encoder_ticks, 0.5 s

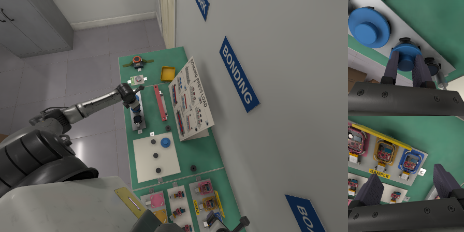R joints -44 2 3 139 0 -85 4, 160 -265 117, 18 -6 -98, -7 -100 5, 94. L joints -14 49 -8 98 45 -76 6, 321 469 57, 1 1 -100, -11 -99 -1, 28. Torso joints 622. Base. Head 41 69. Camera 202 37 845, 27 24 -93, 65 -76 0
1547,2075,2080,3630,2049,1082,2088,94,1894,2601,1954,3169,2556,1184,2118,28,622,0,0,2048,2513,2830

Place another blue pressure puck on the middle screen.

1547,2075,2080,3630,2049,1082,2088,94,1900,2591,1945,3149,2548,1196,2111,24,622,0,0,2048,2512,2830
